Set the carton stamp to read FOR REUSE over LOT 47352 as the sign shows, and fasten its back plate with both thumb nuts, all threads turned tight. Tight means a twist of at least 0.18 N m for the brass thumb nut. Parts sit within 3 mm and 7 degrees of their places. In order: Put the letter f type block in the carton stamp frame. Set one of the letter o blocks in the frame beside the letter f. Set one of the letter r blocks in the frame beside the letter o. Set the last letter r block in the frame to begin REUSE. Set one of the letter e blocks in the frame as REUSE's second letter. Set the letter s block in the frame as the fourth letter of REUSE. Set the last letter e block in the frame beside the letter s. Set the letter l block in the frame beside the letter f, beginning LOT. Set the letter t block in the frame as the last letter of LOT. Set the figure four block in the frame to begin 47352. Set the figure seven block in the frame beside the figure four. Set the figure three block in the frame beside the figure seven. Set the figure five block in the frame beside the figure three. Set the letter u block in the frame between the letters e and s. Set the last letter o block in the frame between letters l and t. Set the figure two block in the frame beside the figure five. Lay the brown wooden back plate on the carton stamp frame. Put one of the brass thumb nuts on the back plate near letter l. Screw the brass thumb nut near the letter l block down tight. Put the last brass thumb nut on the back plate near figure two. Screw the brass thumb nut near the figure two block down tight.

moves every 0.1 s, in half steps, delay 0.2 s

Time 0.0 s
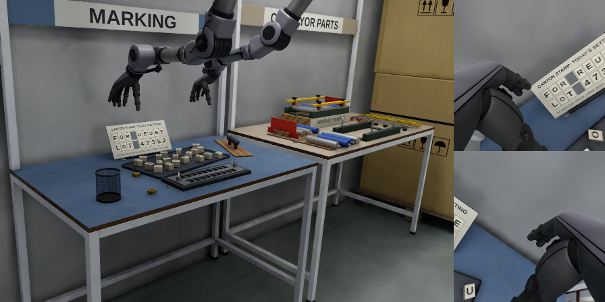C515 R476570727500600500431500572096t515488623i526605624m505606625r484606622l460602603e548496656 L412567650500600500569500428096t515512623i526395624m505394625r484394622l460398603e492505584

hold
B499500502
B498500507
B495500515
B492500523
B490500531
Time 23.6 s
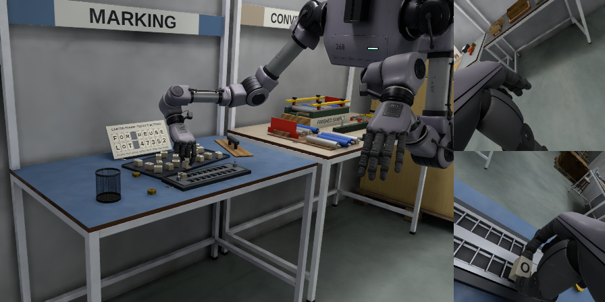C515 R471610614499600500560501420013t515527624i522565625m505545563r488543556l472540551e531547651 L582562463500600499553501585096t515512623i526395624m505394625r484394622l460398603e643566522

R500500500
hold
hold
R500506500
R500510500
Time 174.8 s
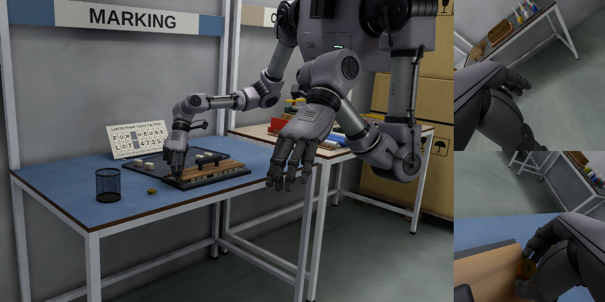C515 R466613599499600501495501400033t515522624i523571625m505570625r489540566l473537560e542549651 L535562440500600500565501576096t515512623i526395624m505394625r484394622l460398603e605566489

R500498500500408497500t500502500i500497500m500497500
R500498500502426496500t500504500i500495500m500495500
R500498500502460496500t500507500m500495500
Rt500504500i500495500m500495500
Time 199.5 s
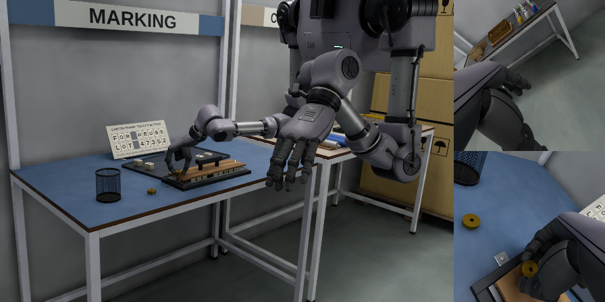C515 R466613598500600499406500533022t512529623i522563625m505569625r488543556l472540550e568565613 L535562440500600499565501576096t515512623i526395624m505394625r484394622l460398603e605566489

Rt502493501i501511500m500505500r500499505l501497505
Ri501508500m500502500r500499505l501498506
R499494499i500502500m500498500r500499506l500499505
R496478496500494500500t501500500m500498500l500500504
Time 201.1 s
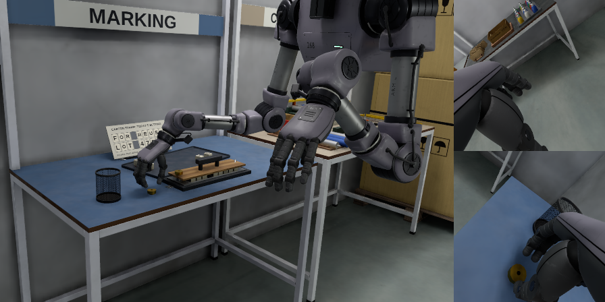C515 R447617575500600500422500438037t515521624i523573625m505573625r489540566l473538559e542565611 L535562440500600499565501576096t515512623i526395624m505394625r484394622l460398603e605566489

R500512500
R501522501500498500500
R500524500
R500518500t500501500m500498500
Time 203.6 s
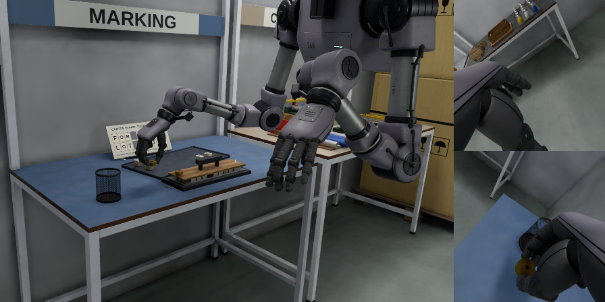C515 R447599575500600500422500437021t514529624i522566625m505564625r488542556l472540551e540564615 L535562440500600500565501576096t515512623i526395624m505394625r484394622l460398603e605566489

B480490486
B466484476
B454479468
B449477465
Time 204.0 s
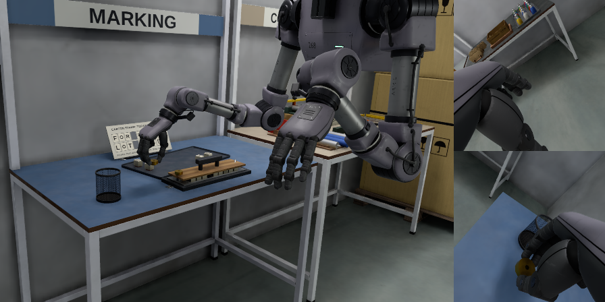C515 R449598579500600499421500438021t514529624i522566625m505564625r488542556l472540551e544564619 L535561443499600499567501574096t515512623i526395624m505394625r484394622l460398603e606566492

B449477465
B456480469
B465484476
B480491486
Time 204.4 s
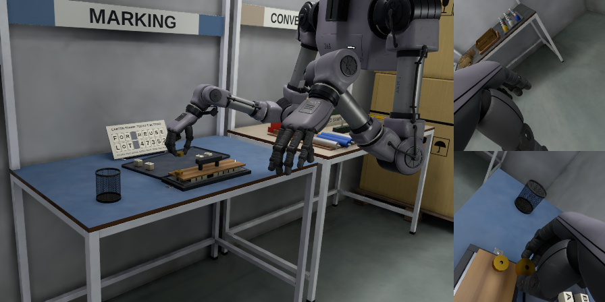C515 R468599611500600500416500446021t514529624i522566625m505564625r488542556l472540551e565564639 L540562466500600500574500568096t515512623i526395624m505394625r484394622l460398603e615566507

B494497495
hold
hold
hold
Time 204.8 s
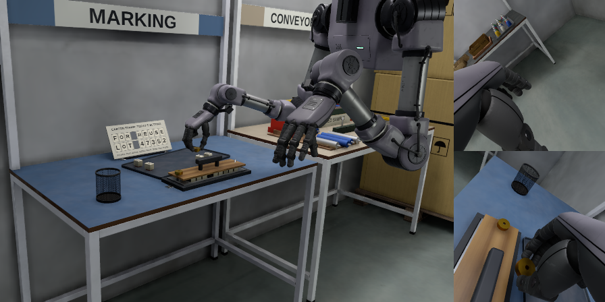C515 R479599625500600500413500451021t514529624i522566625m505564625r488542556l472540551e577564649 L544562478500600500577501564096t515512623i526395624m505394625r484394622l460398603e620566514

hold
hold
Rt503513497m500493498
hold
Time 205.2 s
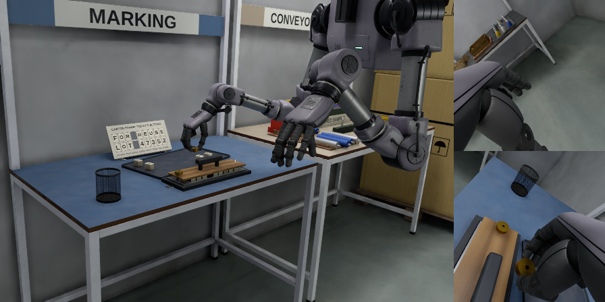C515 R478599624500600500413500451021t514529624i522566625m505564625r488542556l472540551e577564648 L543562477500600500577501564096t515512623i526395624m505394625r484394622l460398603e620566514

hold
hold
R517500509500486500500
R536500521500466500500
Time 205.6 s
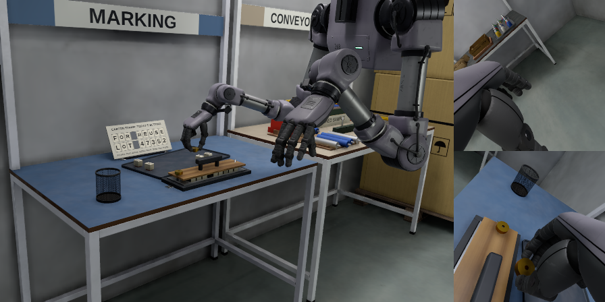C515 R478599624500600500413500451021t516529624i522566625m505563625r488542556l472540551e577564648 L543562477499600500577501564096t515512623i526395624m505394625r484394622l460398603e620566514

R555500536500442500500
R562498540500422500500t501514496m500494498
R562498538500414500500
R558500533499412499500
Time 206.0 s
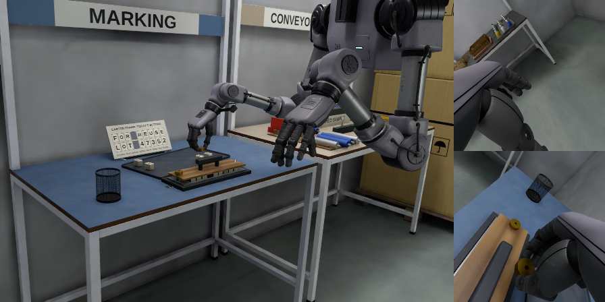C515 R485599628500600500427500432021t516529624i522566625m505563625r488542556l472540551e579561661 L543562477500600500577501564096t515512623i526395624m505394625r484394622l460398603e620566514

R557500532499410499500
R553498533499410499500
R554500534499410499500
R555508533500412497500
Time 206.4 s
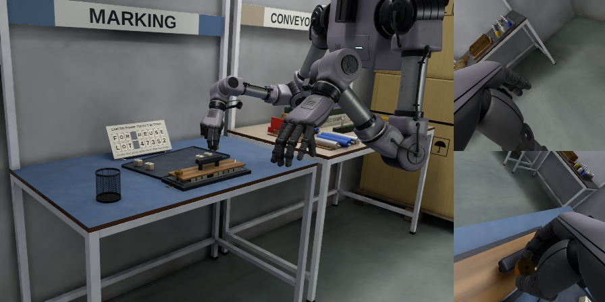C515 R497599635499600501482501402021t515529624i522566625m505564625r488542556l472540551e577550680 L543562477499600500577501564096t515512623i526395624m505394625r484394622l460398603e620566514

R557522532500414497500
R553534530500420497500
R536540521500438497500
R517536509501464499500
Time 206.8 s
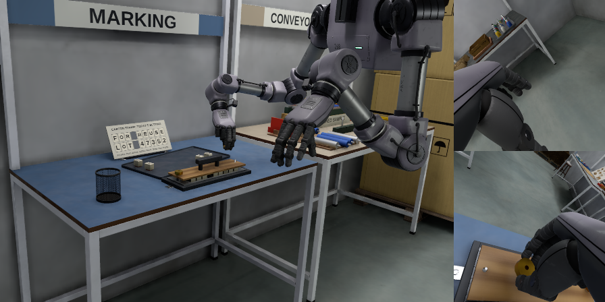C515 R509601643499600500545501410021t515529624i522566625m505564625r488542556l472540551e573549681 L543562477499600500577501564096t515512623i526395624m505394625r484394622l460398603e620566514

R506522503500484500500
hold
Rt500512497m500495498r500501500
R499500499501500499500t500509498i500494499m500496499
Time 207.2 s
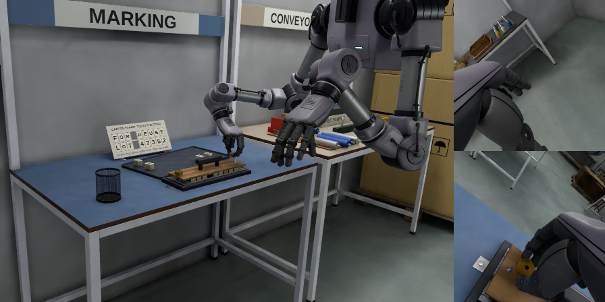C515 R514608645500600500570500428021t515529624i522566625m505564625r488542556l472540551e573554673 L543562476499600499577501564096t515512623i526395624m505394625r484394622l460398603e620566514

hold
Rm500496498
R501500501m500495498
R504502504
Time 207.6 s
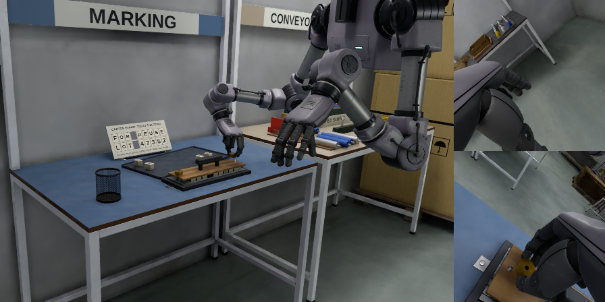C515 R514608645500600500570500429022t514529624i522566626m505564626r488543556l472540551e572554672 L543562477499600500577501564096t515512623i526395624m505394625r484394622l460398603e620566514

R507504504
R508504506
R508504506
R508504506
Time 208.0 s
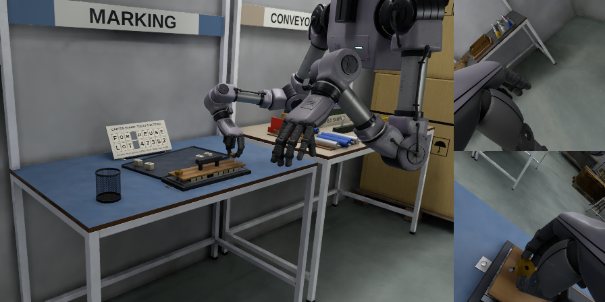C515 R515608646500600500570500429021t514528624i522566626m505564625r488543556l472540551e573554673 L543562477499600500577501564096t515512623i526395624m505394625r484394622l460398603e620566514

R507506504
R504508504t502510497
R501508501
R500510500
